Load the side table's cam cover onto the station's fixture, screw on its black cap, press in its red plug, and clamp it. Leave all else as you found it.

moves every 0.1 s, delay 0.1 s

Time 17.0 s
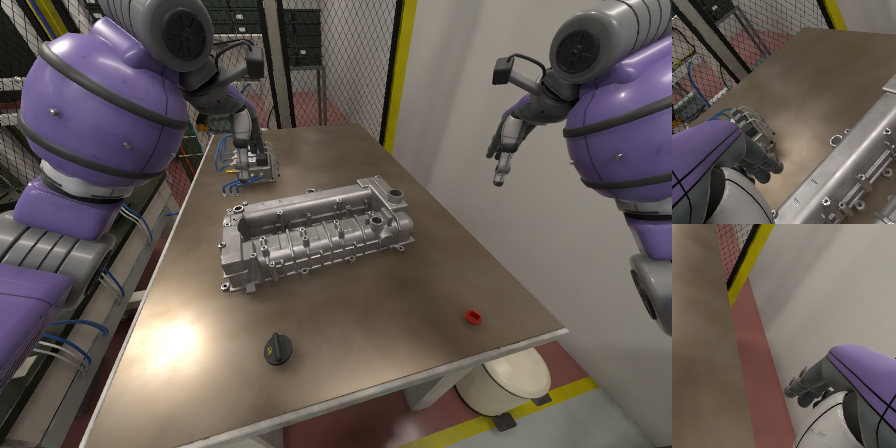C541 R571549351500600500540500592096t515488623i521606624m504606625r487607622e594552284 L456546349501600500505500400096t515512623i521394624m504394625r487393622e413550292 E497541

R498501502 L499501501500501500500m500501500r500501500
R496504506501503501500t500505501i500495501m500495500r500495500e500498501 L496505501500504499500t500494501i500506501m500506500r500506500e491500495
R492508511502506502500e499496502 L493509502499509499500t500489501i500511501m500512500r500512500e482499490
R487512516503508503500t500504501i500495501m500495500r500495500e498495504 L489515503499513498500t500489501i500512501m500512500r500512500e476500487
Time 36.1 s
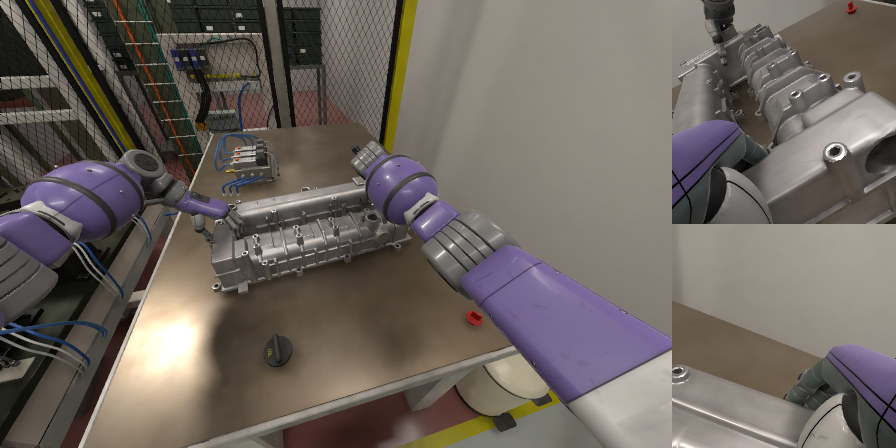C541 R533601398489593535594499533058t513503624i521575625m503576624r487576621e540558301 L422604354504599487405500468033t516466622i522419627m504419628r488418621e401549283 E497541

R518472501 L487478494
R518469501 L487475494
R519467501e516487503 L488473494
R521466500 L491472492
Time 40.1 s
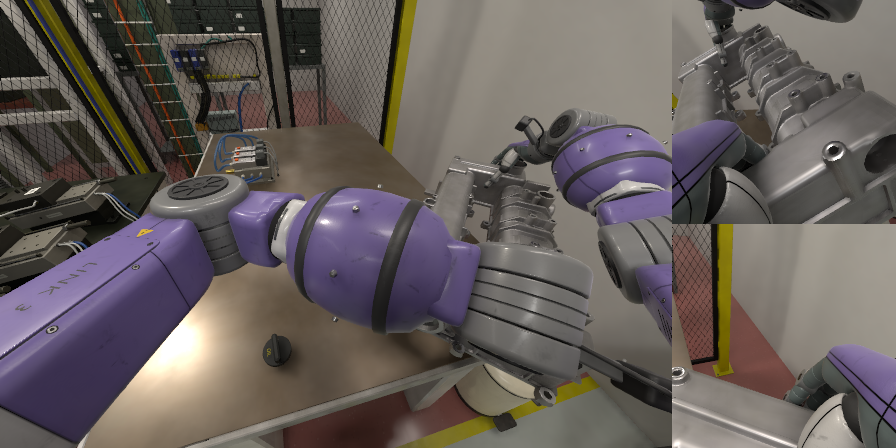C541 R603580394467592522551498586058t513502624i521575625m503576624r487576622e586547290 L548583288510599494448500415033t516466622i522418627m504418628r488417621e459542299 E497541

hold
hold
hold
hold
B498502500
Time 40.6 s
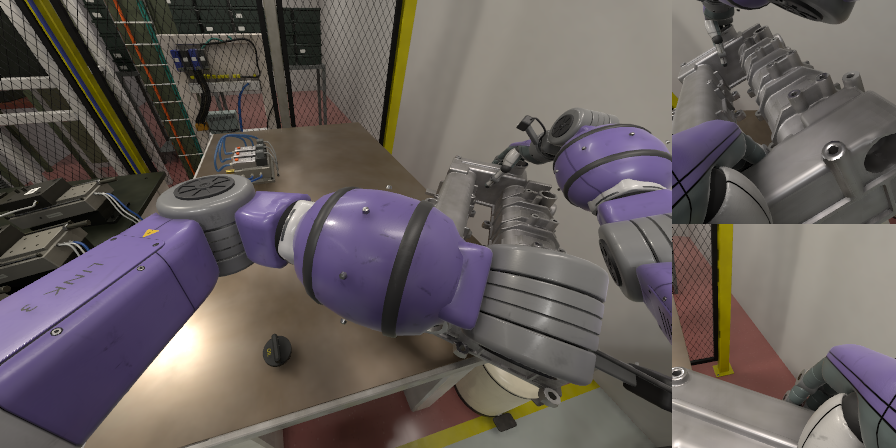C541 R604580394467592522551498586058t513502624i521575625m503576624r488576622e586547291 L548583288509599495448500414033t516466622i522418627m504418628r488417621e461542299 E497541

B496504501
R503478501 B494506501
B492507501
B490509501
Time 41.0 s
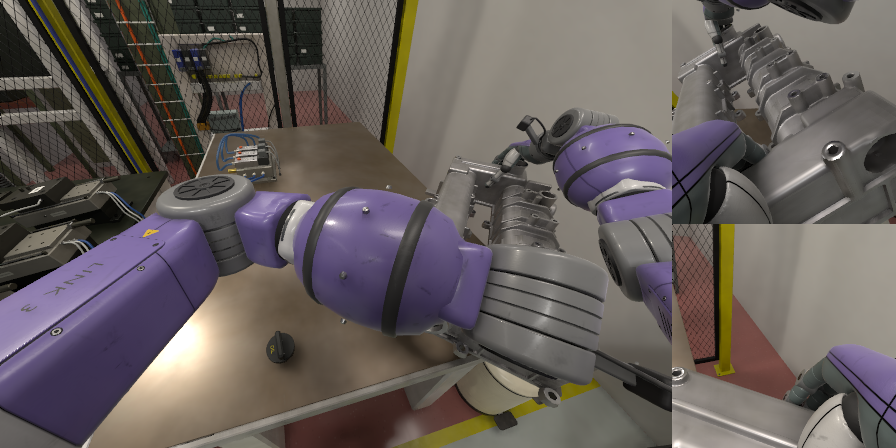C541 R604580394467592522551498586058t512502624i521575625m503576624r488576622e587547291 L548583288509599495448500414033t516465622i522418627m504418628r488417621e461542299 E497541

B489511502
B487513502
B485515502
B483517503
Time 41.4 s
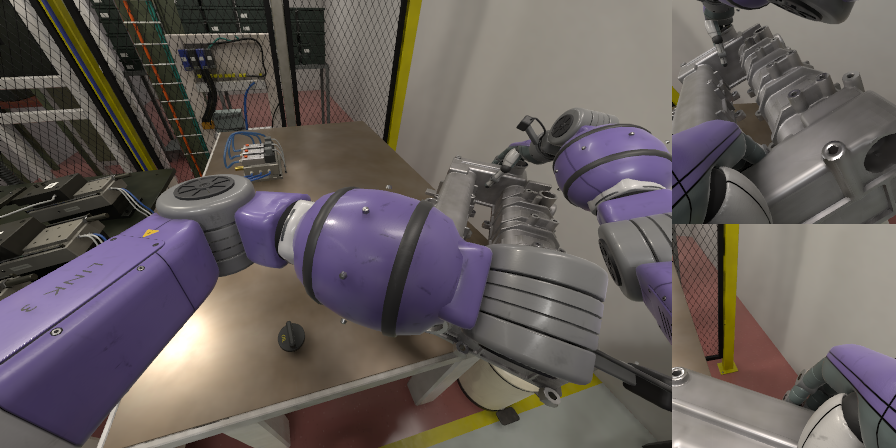C541 R604580394467592521551498586058t512502624i521575625m503576624r488576622e587547291 L548583288509599494448500414033t516466622i522418627m504418628r488417621e462542300 E497541

B482519503
L496491485 B480520503
B478521503
B476523504
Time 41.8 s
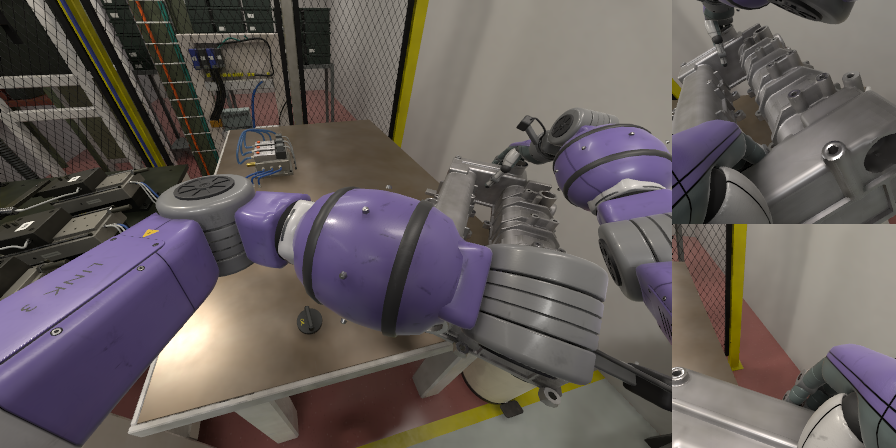C541 R604580394467592522551498586058t512502624i521575625m503576624r488576622e587547292 L548583288509599495448500414033t516466622i522418627m504418628r488417621e462542300 E497541

B474525504
B473527504
B472528504
B470529505
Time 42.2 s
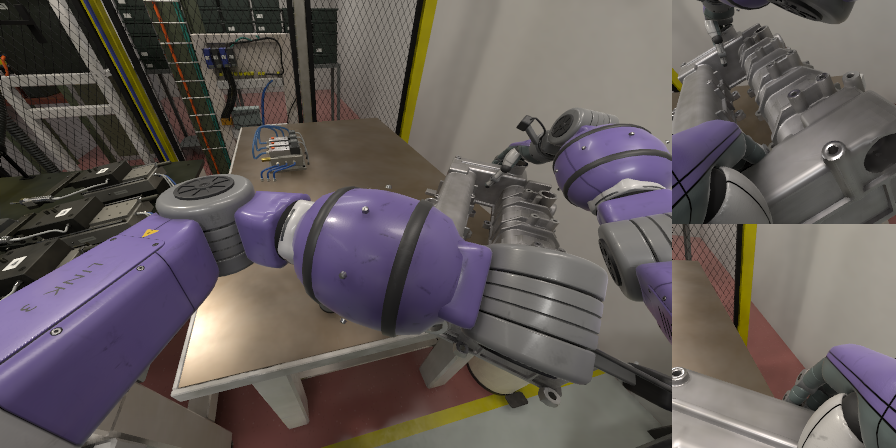C541 R604580394467592522551498586058t512502624i521575625m503576624r488576622e588547292 L548583288509599495448500414033t516465622i522418627m504418628r488417621e463542301 E497541

B469531505
B468532505
B466534505
B465534505
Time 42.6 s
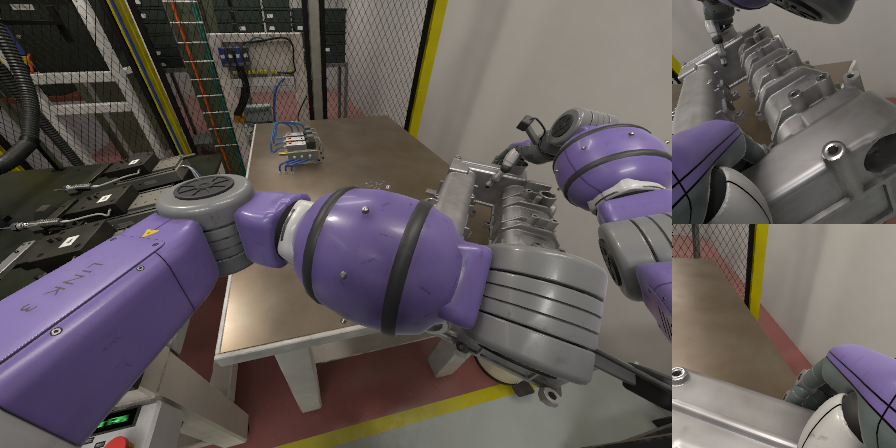C541 R604580394467592521551498586058t512502624i521575625m503576624r488576622e588547292 L548583288509599495448500414033t516465622i522418627m504418628r488417621e463542301 E497541

B464535505
B462537506
B462537506
B460539506
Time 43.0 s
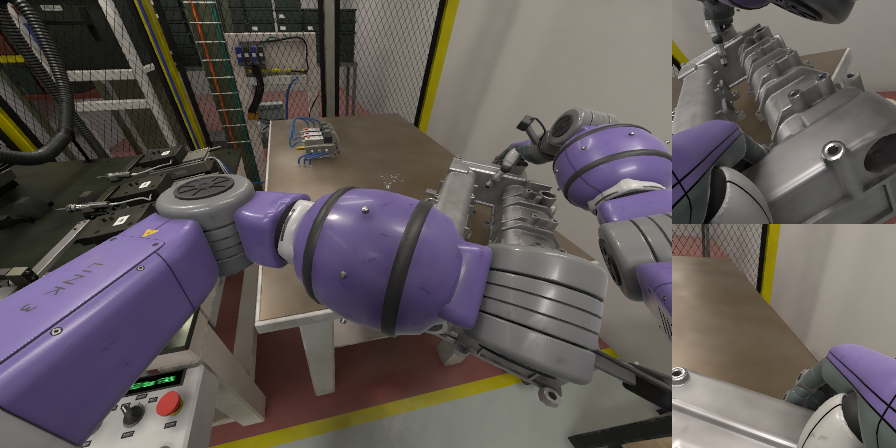C541 R604580394467592522551498586058t512502624i521575625m503576624r488576622e588547292 L548583288509599495448500414033t516465622i522418627m504418628r488417621e463542301 E497541

B461539506
B459540506
B458541506
B458541506
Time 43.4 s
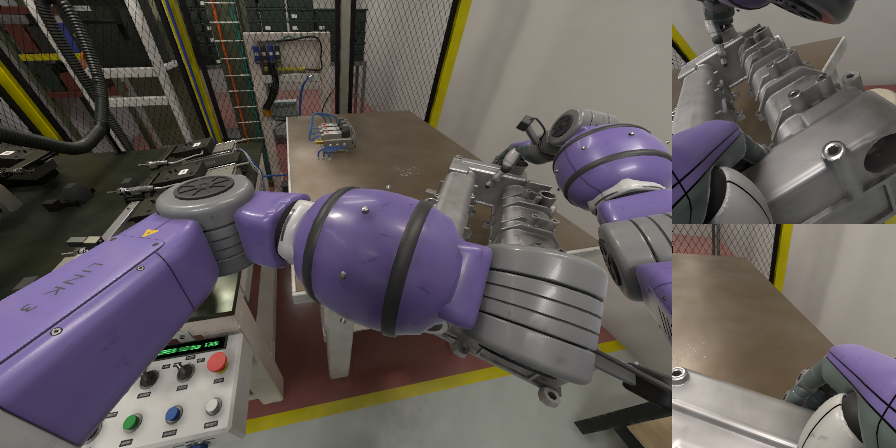C541 R604580394467592521551498586058t512502624i521575625m503576624r488576622e588547292 L548583288509599494448500414033t516465622i522418627m504418628r488417621e463542301 E497541

B458541507
B458541507
B458541506
B458541506
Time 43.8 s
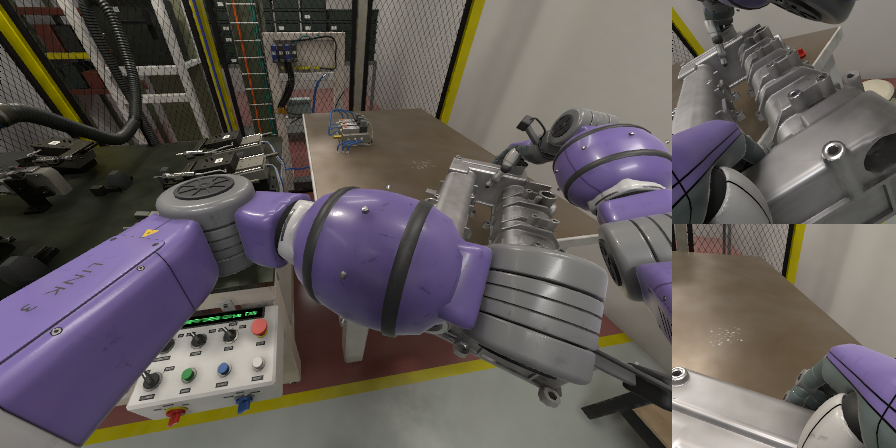C541 R604580394467592522551498586058t512502624i521575625m503576624r488576622e588547293 L548583288509599495448500414033t516465622i522418627m504418628r488417621e463542301 E497541

B457542506
B457542507
B457542507
B458541507
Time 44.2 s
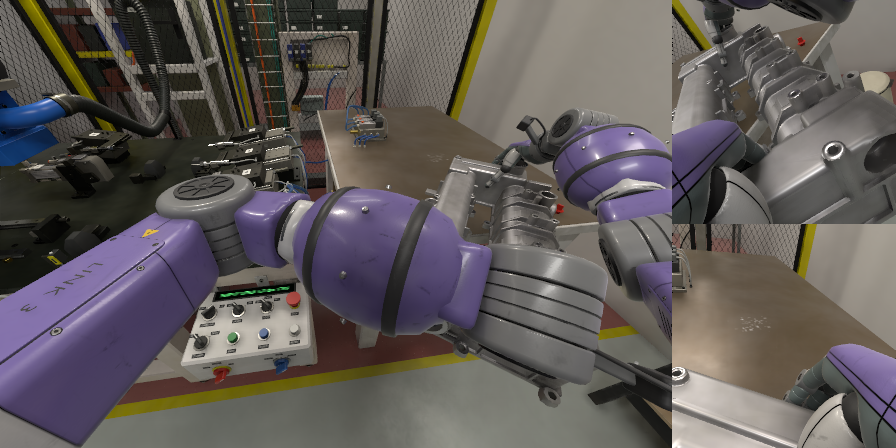C541 R604580394467592522551498586058t512502624i521575625m503575624r488576622e589547293 L548583288509599495448500414033t516465622i522418627m504418628r488417621e463542301 E497541

B458542506
B458542506
B458541506
B459540506
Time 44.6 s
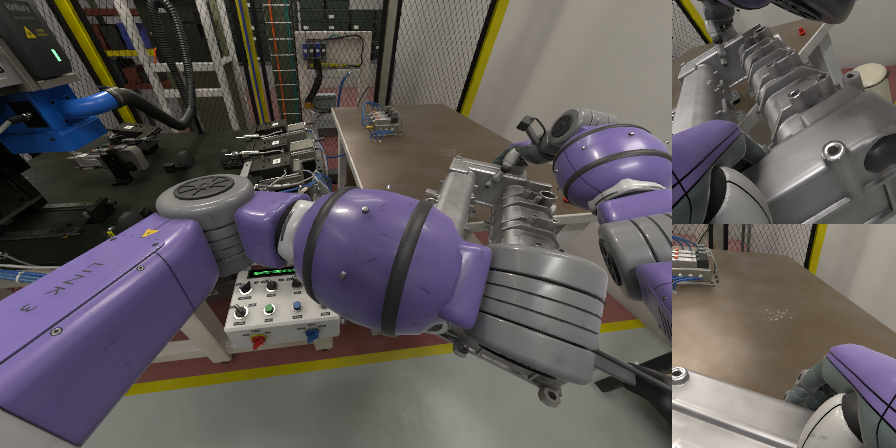C541 R604580394467592521551498586058t512502624i521575625m503575624r488576622e588547293 L548583288509599495448500414033t516465622i522418627m504418628r488417621e463542301 E497541

B460539506
B460539506
B461538506
B462537506
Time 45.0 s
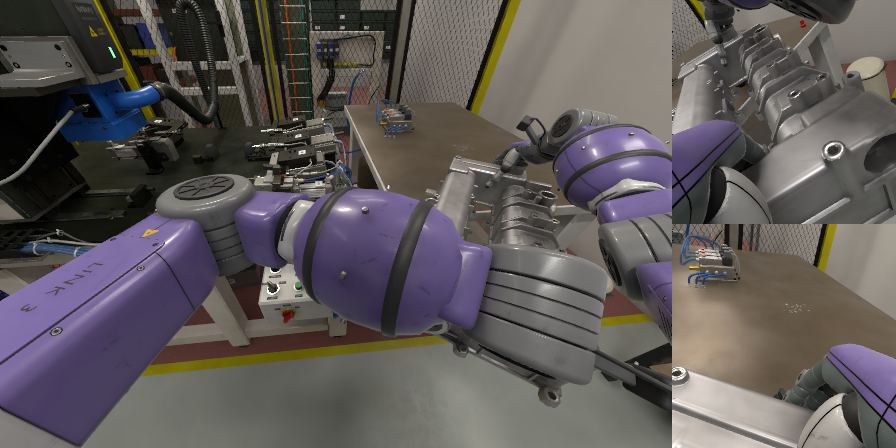C541 R604580394467592522551498586058t512502624i521575625m503575624r488576622e588547293 L548583288509599495448500414033t516465622i522418627m504418628r488417621e463542301 E497541

B463536506
B464535505
B466534505
B467533505
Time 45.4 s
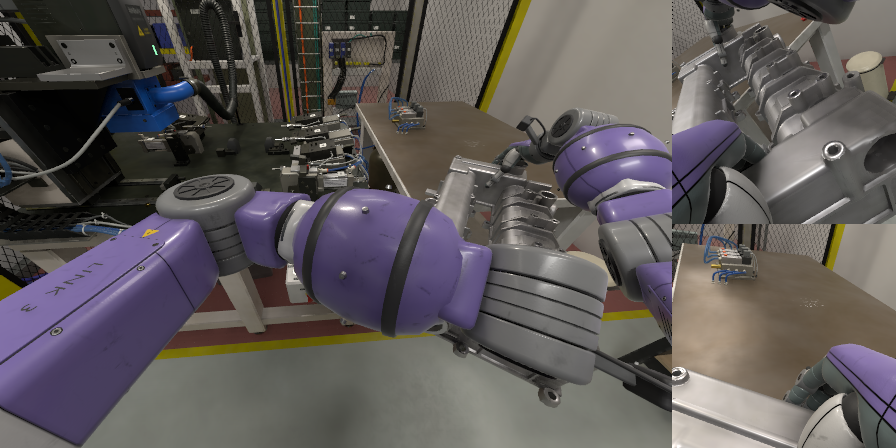C541 R604580394467592522551498586058t512502624i521575625m503575624r488576622e588547293 L548583288509599495448500414033t516465622i522418627m504418628r488417621e463542301 E497541

B468532505
B469531505
B470529505
B472527504
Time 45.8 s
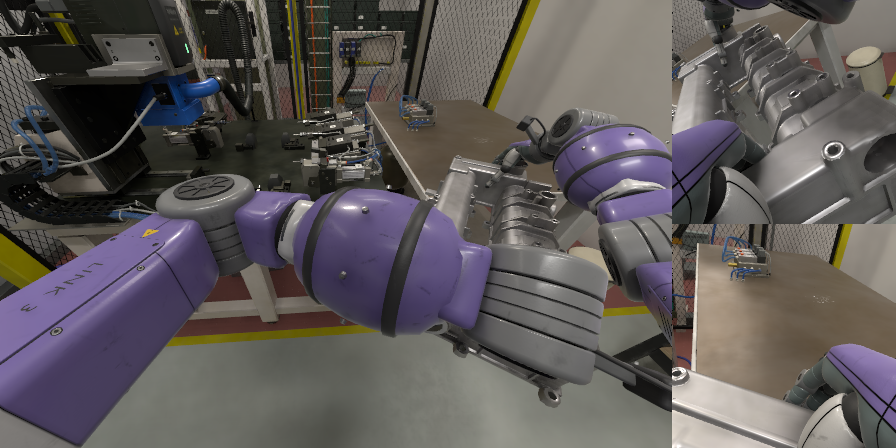C541 R604580394467592522551498586058t512502624i521575625m503575624r488576622e588547292 L548583288509599495448500414033t516465622i522418627m504418628r488417621e463542301 E497541

B474525504
B475525504
B477523504
B479521503
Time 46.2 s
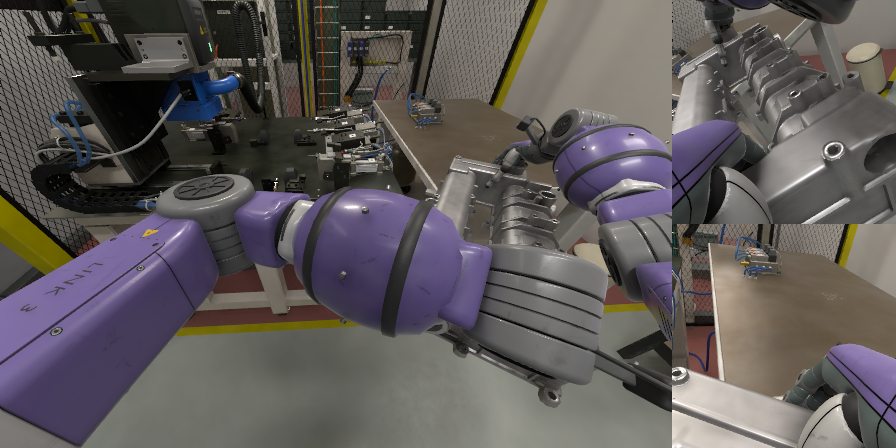C541 R604580394467592522551498586058t512502624i521575625m503575624r488576622e587547292 L548583288509599495448500414033t516465622i522418627m504418628r488417621e462542300 E497541

B480519503
B482518502
B484516502
B485515502
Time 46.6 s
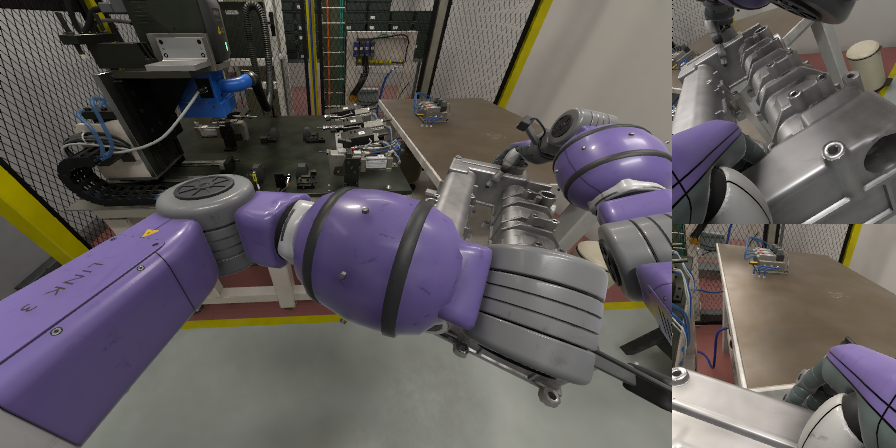C541 R604580394467592522551498586058t512502624i521575625m503575624r488576622e587547292 L548583288509599495448500414033t516465622i522418627m504418628r488417621e462542300 E497541

B487513502
B490510502
B491508502
B493507501
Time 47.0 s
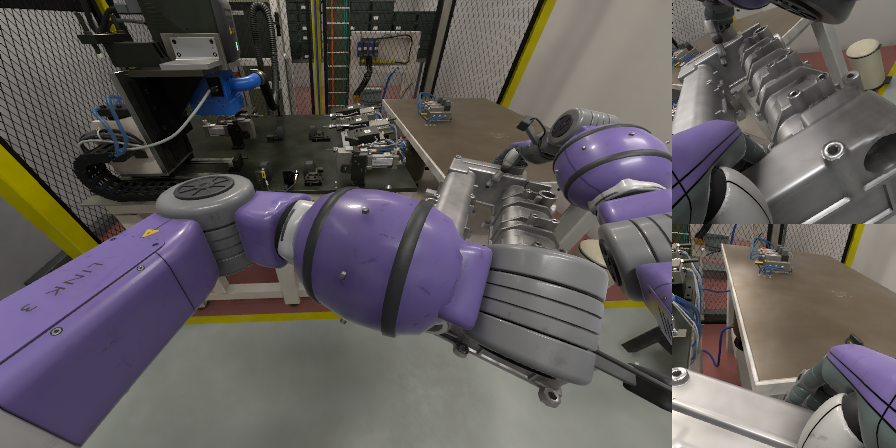C541 R604579394467592522551498586058t512502624i521575625m503575624r488576622e587547291 L548583288509599495448500414033t516465622i522418627m504418628r488417621e462542300 E497541

B495505500
hold
B499501502
B501504508
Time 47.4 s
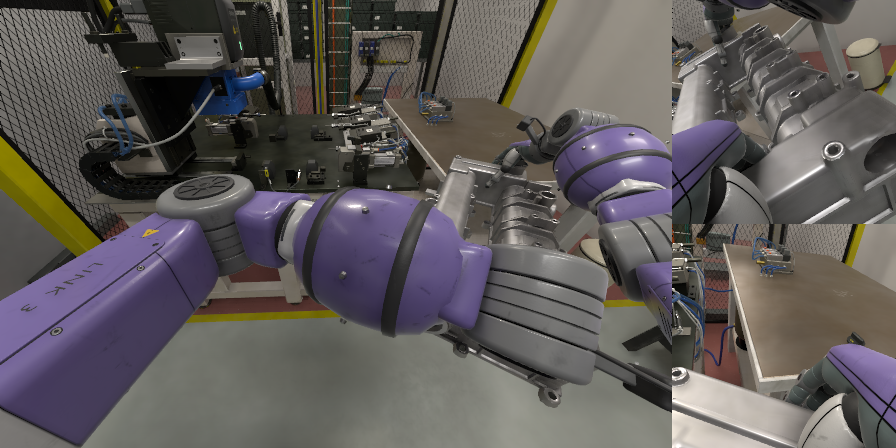C541 R604579394467592522551498586058t512502624i521575625m503575624r488576622e587547291 L548583288509599495448500414033t516465622i522418627m504418628r488417621e461542299 E497541

B503510518
B506516530
B508522541
B509528550
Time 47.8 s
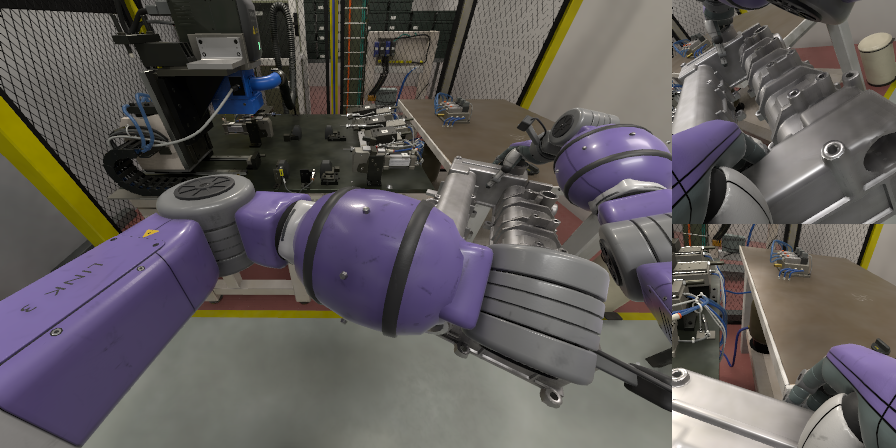C541 R604580394467592522551498586058t512502624i521575625m503575624r488576622e588547289 L548583288509599495448500414033t516465622i522418627m504418628r488417621e463542299 E497541

B510532557
B510534562
B511536567
B511537568
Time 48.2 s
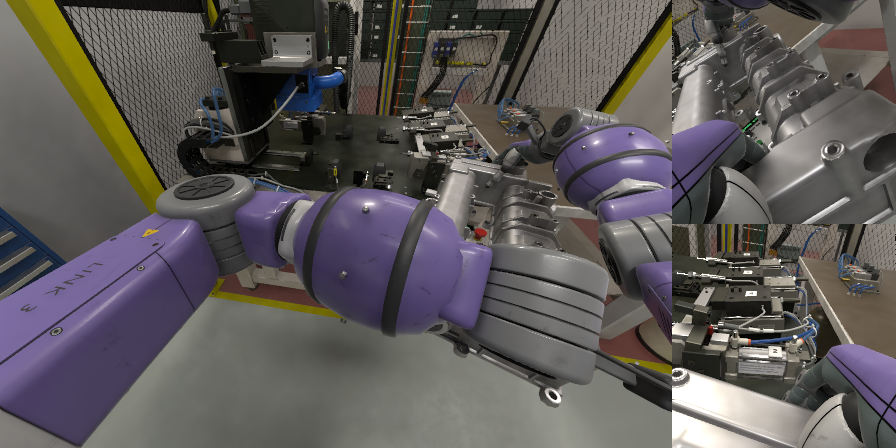C541 R604580394467592522551498586058t512502624i521575625m503575624r488576622e590547288 L548583288509599495448500414033t516465622i522418627m504418628r488417621e465542299 E497541

B511537569
B511536567
B510533561
B509530554
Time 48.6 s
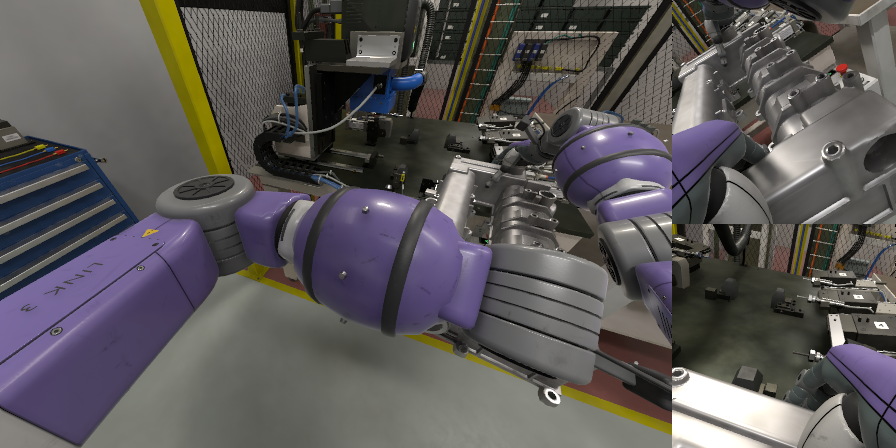C541 R604580394467592521551498586058t512502624i521575625m504575624r488576622e590547288 L548583288509599495448500414033t516465622i522418627m504418628r488417621e465542299 E497541

B508526548
B507520538
B505514528
B503508516
